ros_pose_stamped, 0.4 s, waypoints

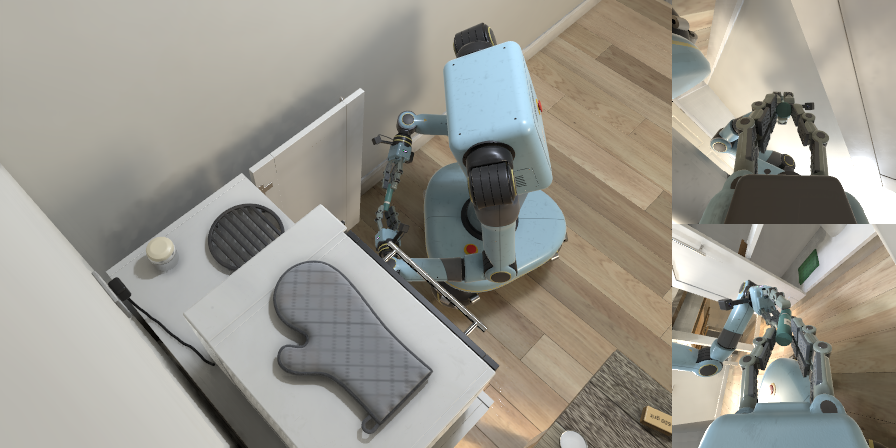R 351 -18 411, 23 93 -30, 45 -37 -81, 20. L 368 55 386, 4 -99 -12, 86 -2 51, 20. Camera 473 1041 2005, 3 -50 -87, -100 -3 -1
right_pose: {position: {x: 0.3506, y: -0.0177, z: 0.4115}, orientation: {x: -0.796, y: -0.126, z: -0.229, w: 0.546}}
right_gripper: {position: 0.0197}
left_pose: {position: {x: 0.3682, y: 0.0551, z: 0.3863}, orientation: {x: 0.641, y: 0.384, z: -0.315, w: 0.584}}
left_gripper: {position: 0.0201}

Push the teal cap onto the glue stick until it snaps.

right_pose: {position: {x: 0.3504, y: -0.0176, z: 0.4115}, orientation: {x: -0.797, y: -0.126, z: -0.228, w: 0.545}}
right_gripper: {position: 0.0000}
left_pose: {position: {x: 0.3651, y: 0.0466, z: 0.3911}, orientation: {x: 0.648, y: 0.406, z: -0.294, w: 0.573}}
left_gripper: {position: 0.0000}
